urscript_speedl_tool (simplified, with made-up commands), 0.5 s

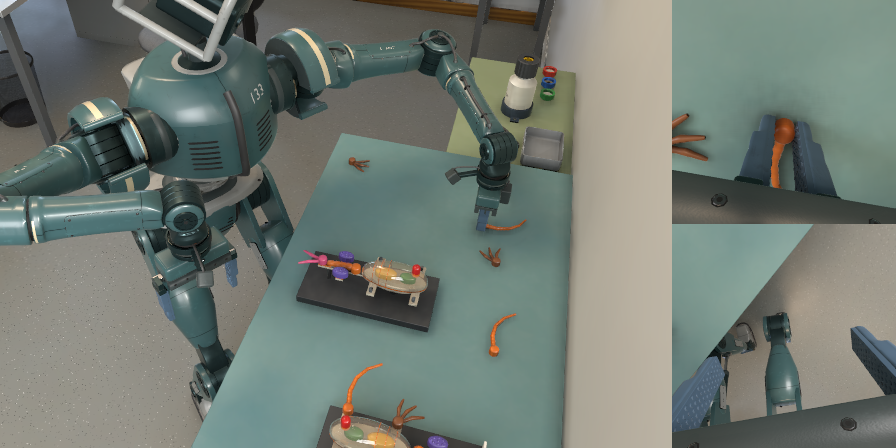R -226 847 673, -1 100 0, -79 -1 -61, 110. L 336 1000 1009, 1 100 -1, 27 0 96, 17. Base. Camera 1014, 0 71 71, 100 -1 0

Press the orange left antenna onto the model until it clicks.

right: speedl(in_tool([0.000, 0.000, 0.000, 0.00, 0.00, 0.00]), a=5)
right: rq_move(0)
left: speedl(in_tool([0.018, -0.040, -0.068, 0.00, 0.01, -0.25]), a=5)
left: rq_move(237)
set_base([0.000, 0.000, 0.000])
